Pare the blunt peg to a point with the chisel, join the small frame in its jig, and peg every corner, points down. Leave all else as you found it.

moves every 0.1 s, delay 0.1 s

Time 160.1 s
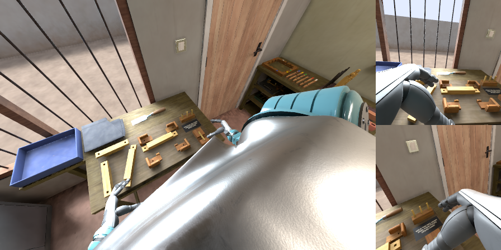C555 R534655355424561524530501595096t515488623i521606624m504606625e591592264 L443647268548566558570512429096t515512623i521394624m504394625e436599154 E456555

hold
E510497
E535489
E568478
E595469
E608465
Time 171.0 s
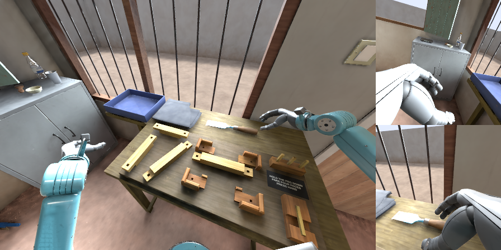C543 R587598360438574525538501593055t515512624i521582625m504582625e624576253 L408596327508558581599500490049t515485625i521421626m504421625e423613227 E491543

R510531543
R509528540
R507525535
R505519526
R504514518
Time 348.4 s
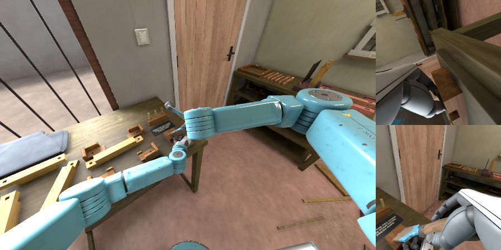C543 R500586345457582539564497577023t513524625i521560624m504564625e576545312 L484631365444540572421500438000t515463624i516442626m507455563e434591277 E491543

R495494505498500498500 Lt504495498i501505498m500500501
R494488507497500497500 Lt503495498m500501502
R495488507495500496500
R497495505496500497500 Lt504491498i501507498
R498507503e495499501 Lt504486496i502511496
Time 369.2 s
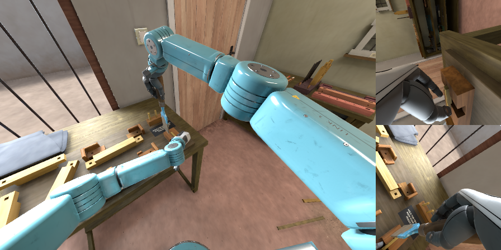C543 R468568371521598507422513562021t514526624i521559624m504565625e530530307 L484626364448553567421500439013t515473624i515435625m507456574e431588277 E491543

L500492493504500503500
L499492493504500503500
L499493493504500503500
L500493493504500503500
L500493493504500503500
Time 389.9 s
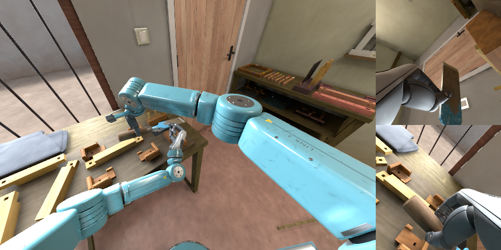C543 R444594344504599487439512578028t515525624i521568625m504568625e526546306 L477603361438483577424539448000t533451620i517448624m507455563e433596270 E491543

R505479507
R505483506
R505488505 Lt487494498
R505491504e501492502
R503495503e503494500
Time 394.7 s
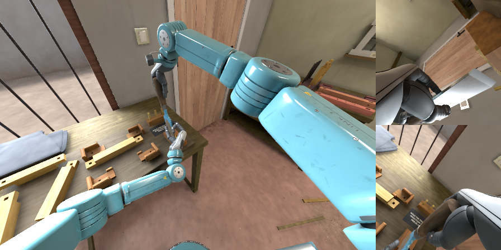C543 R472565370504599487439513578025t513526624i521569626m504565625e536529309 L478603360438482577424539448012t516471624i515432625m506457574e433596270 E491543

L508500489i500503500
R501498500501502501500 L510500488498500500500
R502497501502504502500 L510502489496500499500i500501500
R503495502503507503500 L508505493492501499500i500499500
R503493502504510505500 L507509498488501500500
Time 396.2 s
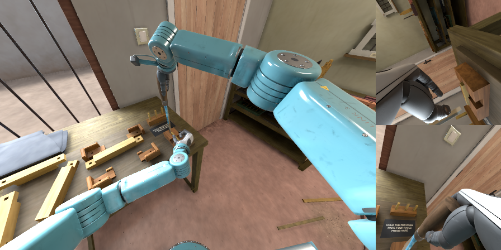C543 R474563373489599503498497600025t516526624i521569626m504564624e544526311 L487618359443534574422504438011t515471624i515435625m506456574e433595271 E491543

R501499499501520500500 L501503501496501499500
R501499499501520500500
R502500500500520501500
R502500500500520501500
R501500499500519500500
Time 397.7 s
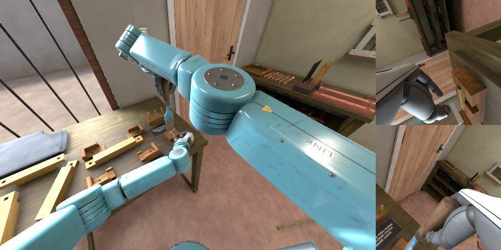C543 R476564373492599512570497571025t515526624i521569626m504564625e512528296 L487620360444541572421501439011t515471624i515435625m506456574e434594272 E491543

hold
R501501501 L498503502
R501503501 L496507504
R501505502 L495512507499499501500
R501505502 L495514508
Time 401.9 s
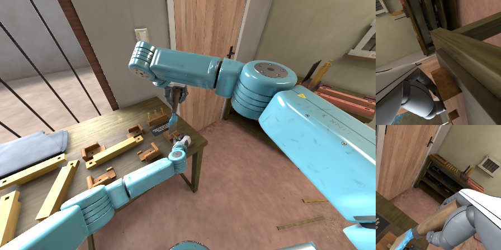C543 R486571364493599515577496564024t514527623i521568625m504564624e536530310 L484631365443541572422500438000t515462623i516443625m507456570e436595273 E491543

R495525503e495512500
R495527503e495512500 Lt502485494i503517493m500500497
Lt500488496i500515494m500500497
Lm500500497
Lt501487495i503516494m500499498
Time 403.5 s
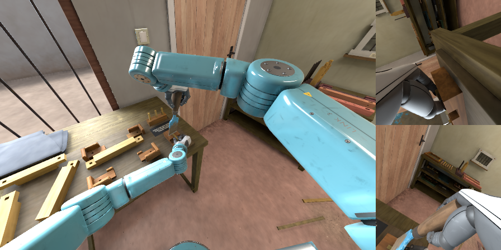C543 R488571360490597523583496556024t513527623i521568625m504564624e539529310 L484631365443541572422500438000t515463624i516443625m507455562e436594272 E491543

R516516479509503509500e532497505
R515517479509503509500
R514517478510503508500
R514517479510503508500
R514516480509503508500 L500504500
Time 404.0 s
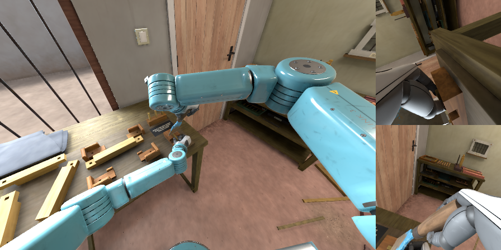C543 R496577349477588541586499552024t513527623i521568625m504564624e555530313 L484631365443541572422500438000t515463624i516443625m507455562e436594273 E491543

R514513481508502507500
R513510483506501505500e516516501
R510505487504501503500e512517501
R505502494
R501500499500500500500
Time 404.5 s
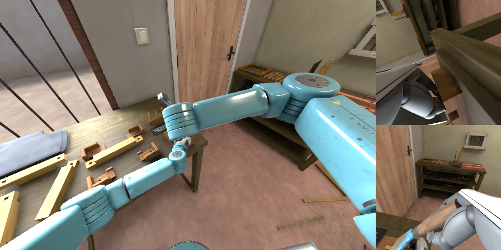C543 R502581340469580551587502550024t514527624i521569625m504564624e564537313 L484630364443541572422500438000t515463624i516443625m507455562e436594272 E491543

hold
hold
R500498502503497495500
R501497503506493491500
R501496504507491489500
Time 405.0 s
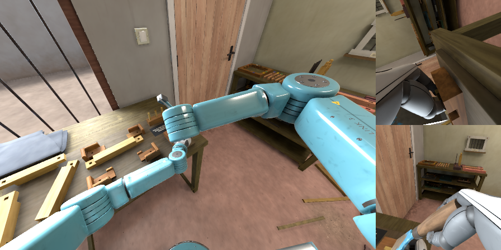C543 R502581341471581552585497552024t514527624i521569625m504564624e564537313 L484630364443541572422500438000t515463624i516443625m507455562e436594272 E491543

R502496504507492490500
R501500503505496493500
R501505502503499497500
R501505501
hold
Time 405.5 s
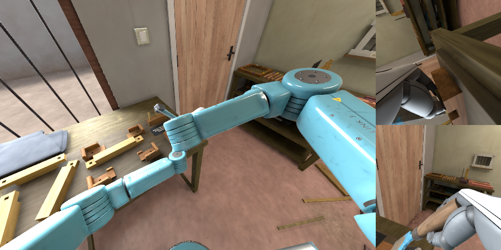C543 R503580342475579556578483560024t513527624i521568625m504564624e563535313 L484630365443541572422500438000t515462624i516443625m507455562e436594273 E491543

hold
R502500502 Lt503485494i503516494
R503497503
R503494502
R503492500
hold
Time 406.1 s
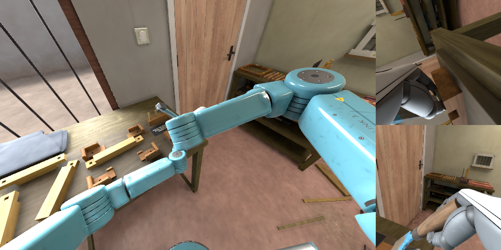C543 R504579342475579555578483560024t513527624i521568625m504564624e565534313 L484630364443541572421500438000t515462623i516443625m507455562e436594272 E491543

R500497500
hold
R500499500
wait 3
R500500501
hold
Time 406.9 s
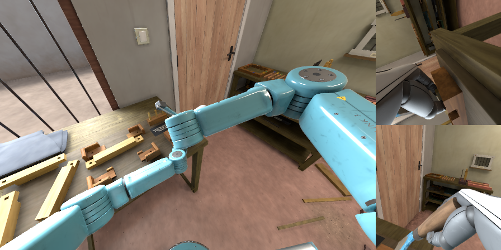C543 R504578342476579556579483559024t513527624i521568625m504564624e565534313 L484630364443541572421500438000t515462623i516443625m507455562e436594272 E491543

Rt505521494
hold
hold
R499505503
R498510504
R498512504e496503500
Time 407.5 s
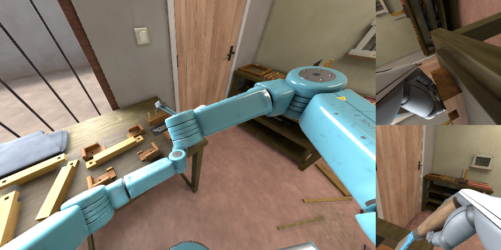C543 R504578343476579556579483559024t514527624i521569625m504564624e565534313 L484630365443541572421500438000t515462623i516443625m507455562e436594272 E491543

R497514505
R496516506t503520494
R495518507 Lt502486495
hold
R494517507
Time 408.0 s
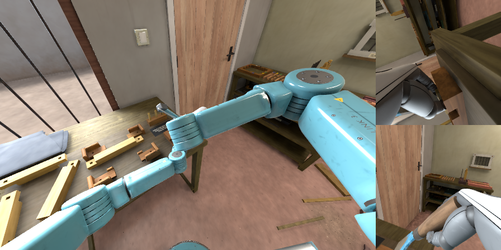C543 R504580343475578557579483559024t514527623i521568625m504564624e564535314 L484631366443540572422500438000t516462623i516442625m507455562e436595273 E491543

hold
Lt502487496i502516494
hold
R493518505499501499500
R492519501500503500500e485507501 Lt502489496i503515495
R492520500501504500500e483507501 Lt502490496i502514495
R494520502501502500500e489507501 Lt502491497i502513496
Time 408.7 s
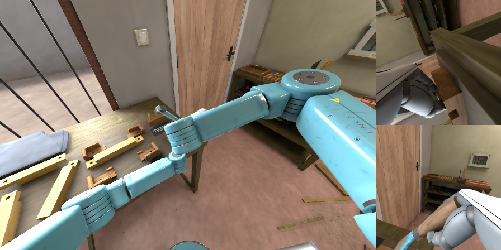C543 R504581342475577559581483556024t514527623i521569625m504564624e563535314 L484631365443540572422500438000t515462624i516442626m507455562e436594273 E491543

R495519506501500500500 Lt502492497i502512496
R494519509
R493520510500499500500 Lt502493498i502512496
R492521511500499500500e494515500 Li502511496
R491522512500500500500e495517501
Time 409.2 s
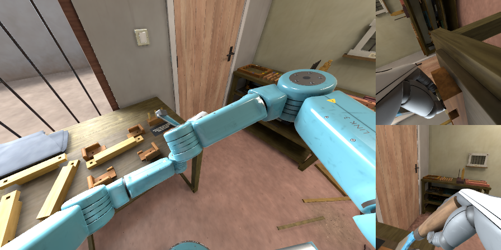C543 R504582341474574562581482555024t513527623i521568625m504564624e561536315 L483631366443540572422500438000t515462624i516441626m507455562e436595274 E491543

R490522513500500500500 Lt501494498
R498501504e500499500 L498503504e499501499
Re500498500 Le500499500
Re498503500 Le499499500
Re497507500 Le500499500
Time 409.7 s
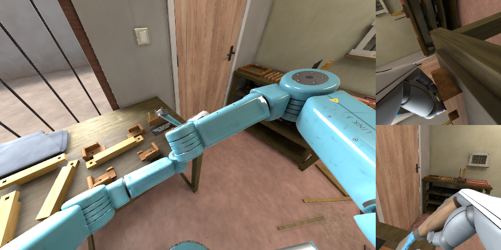C543 R504581340474575561581483556024t513527623i521569625m504565624e563535313 L484630365444541572421500438000t515463624i516443625m507455562e436594272 E491543

R498503503e497507500 Le500500500
Re498507500 Lt502488496i502512496e500500500
Re498507500 Le500500500
Re498507500 Lt502487495i503514495e500500500
Re498507500 L499504500e500500500
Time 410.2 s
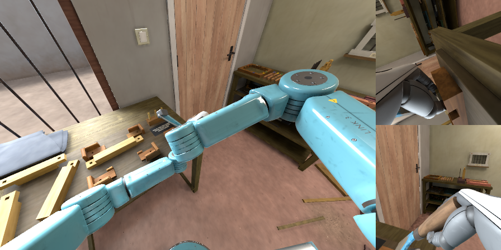C543 R504581340473574561581483556024t513527623i521569625m504564624e563536313 L484631365443541572422500438000t515463624i516443625m507455562e436594273 E491543

Re498506500 Li503515494e500500500
Re498506500 Le500500500
Re498506500 Lt502486495i502516494e500500500
Re498506500 Lt502485495i502516494e500500500
Re498506500 Li502517493e500500500
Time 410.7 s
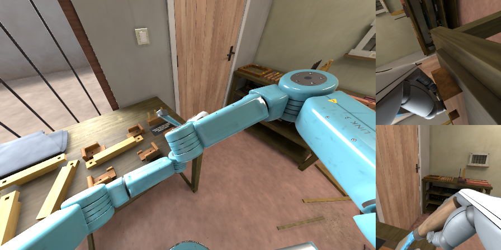C543 R504582340473574561581483556024t513527623i521569625m504564624e563536313 L484631366443541572422500438000t516463624i517443625m507455562e436594273 E491543

Re498506500 Le500500500
Re498506500 Li503516494e500500500
Re498506500 Le500500500
R499501501500501499500e498506500 Le500501500
R499501501498501498500e496498500 L500506499t501487495i501515494
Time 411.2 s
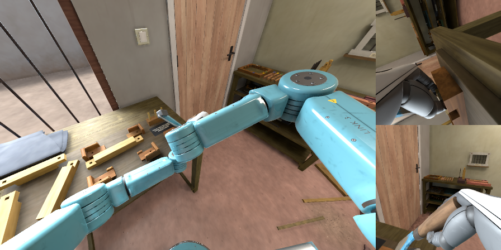C543 R504582340473574561581483556024t513527623i521569625m504564624e563536313 L484630366443541572422500438000t516462624i517443625m507455562e436594273 E491543

R499501502496501496500t502520495e495492500 L500507500i501514495
R499500502494502495500 L500507500
R499500502493502494500e492491499 L500507500t502488496i502513495
R499500502492502494500 L500508500
R499500502493501495500 L500509500
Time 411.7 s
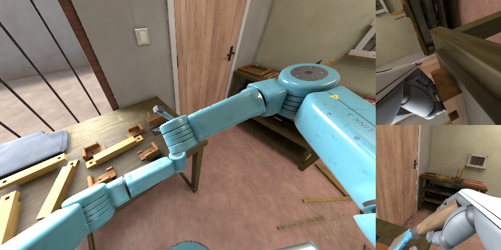C543 R504582341480581555581482555024t514527624i521569625m504564624e561533314 L484631366443540572422500438000t515463624i516443625m507455562e436594274 E491543

R499500502495501496500
R500501502496501497500
Lt503486495
Rt499520494
hold
hold
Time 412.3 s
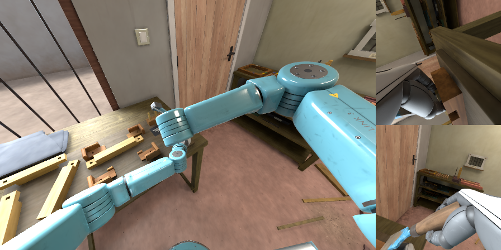C543 R504582341484585551582483555024t515527624i521569625m504564624e559532314 L484631366443540572422501438000t515463624i516444625m507455562e437594274 E491543

R500497502
R499493502e497492499 L499508499
R498491504e495486498 Lt502485495i503514495
R495491507e495486498 L499507499
R493493512e494487498
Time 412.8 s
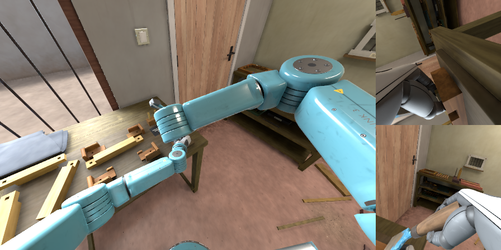C543 R503579341485585550582482555024t513527624i521569625m504565624e559529313 L484631366443540572422501438000t515463624i516444625m507455562e436594273 E491543

R493497515e493490498
R495503510
R498510505 Lt502487496i502514495
R499514502
R499515503t507519494 Lt501489496i501513495
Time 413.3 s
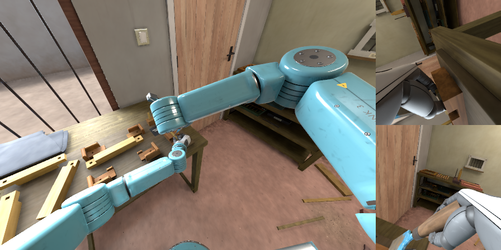C543 R501578345485585550582482555024t509528623i521568625m504566624e556525313 L483631366443540572422501438000t515463624i516443625m507455562e436594274 E491543

hold
Lt501491497i502512496
Li502511496
Li502512496
hold
R497509504
R499503502
R502503498
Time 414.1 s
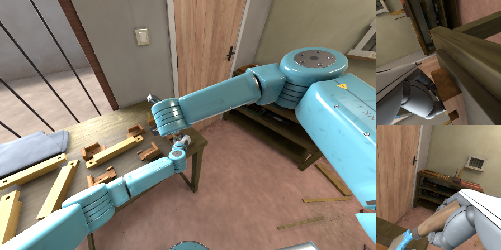C543 R502578345485585550582482555024t511528623i521569625m504565624e557526313 L484631366443540572422501438000t515463624i516443625m507455562e436594274 E491543

R506507493
R510512488
R512515486
R512516487e505507501
R509515490t500520494m500497499e503507501
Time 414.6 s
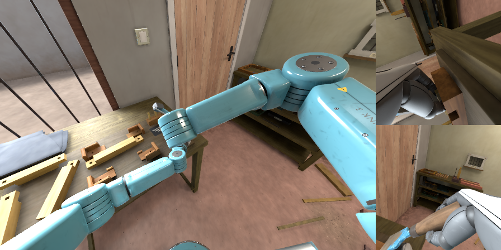C543 R506582339484585551582483555024t516527624i521569625m504564624e560528313 L484631366443541572422501438000t515463624i516443625m507455562e436594273 E491543

R505511495e501508501
R500506501t498521494m500498499
R497504507
R494503510t497520494
R493504511
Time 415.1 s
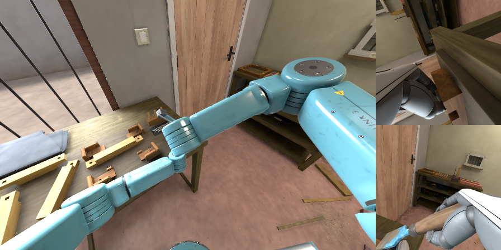C543 R507584338484584551582482555024t515527624i521569625m504565624e561530313 L484631366443540572422500438000t515463624i516443625m507455562e436594274 E491543

R492506512
R492508512t504520494m500496498
R492510512
R492511512 Lt502492497i502511496
L500508500499500500500
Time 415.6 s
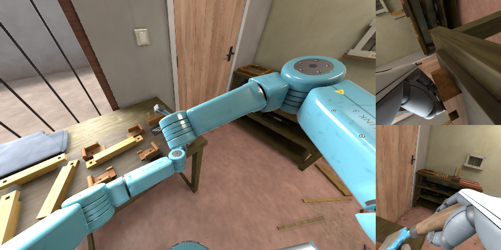C543 R506582341484584551582482555024t512527624i521569625m504565624e560529314 L483631367443540572422500438000t515463624i516443626m507455562e436594274 E491543

hold
Lt501490497i502512495
Lt502488497i503514495
R494513508 Lt502487496i503515494
R497507504 Lt502486496i503516494
R499500502 Lt502487496
R493493510497500497500 Lt502488496i502514495
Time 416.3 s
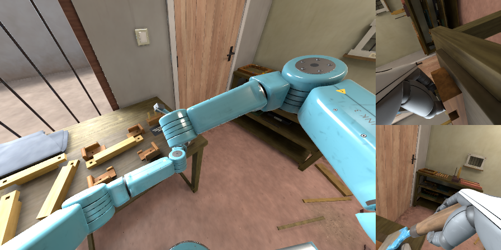C543 R506582340484585550581482555024t513527624i521569625m504565624e560529313 L484631366443540572422501438000t515463624i516443625m507455562e436594274 E491543

R486487519494500495500e487489498 Lt502488496i502513495
R482483523493500494500e481486497 Lt502489497i502512496
R481484524493500494500e480489497 Lt502490497i502511496
R481486525493500494500e477490496 Lt502491497
R481488526493500495500 Li502510496e501502497
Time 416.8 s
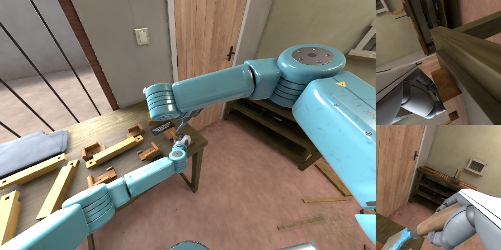C543 R499575348493592539580481557024t512527624i521569625m504565624e554524312 L484631366443540572422501438000t514463624i516443625m507455562e437594273 E491543

R480489526494500495500 Lt502492498i502509497
R482490524494500495500 Lt502491497
R488489516 Lt502489497i502512496
R494488509
R492490514 L499507499
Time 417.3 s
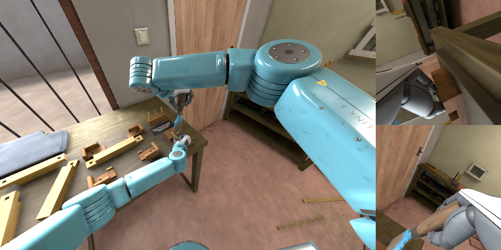C543 R492570358501596529578481559025t513527624i521569625m504565624e541522309 L484631366443540572422501438000t515463624i516444625m507455562e437594273 E491543

R487496521e483509497 Lt502490497i502511496
R490500517e486512499 Lt502491497i502510496
R496500508e495506500
Re501500500 Lt502492497i502509497
Lt502490497i502511496
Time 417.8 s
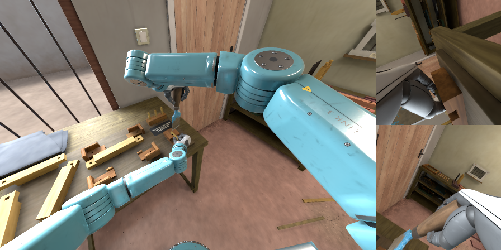C543 R488568364501596529579481559024t513527624i521569625m504565624e535525308 L484631366443540572422501438000t515463624i516443625m507455562e437594273 E491543

Lt502488496i502513495
Lt502487496i503514495
R501500499
R501503496
R500506493
R500507495
